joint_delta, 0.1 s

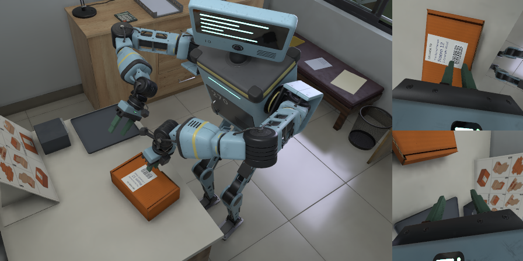R joints 123 53 -105 131 42 -74 -2, 523 -212 149, 70 1 -71, 71 1 70, 60. L joints 134 18 -113 97 101 -56 -15, 515 4 126, 14 -24 -96, -99 -1 -14, 19. Torso joints 416. Base. Camera 955 610 1081, -52 -48 -71, -73 68 8

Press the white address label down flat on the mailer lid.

R497499498499498502501500 L532561507527530474457533 T501 B500500500
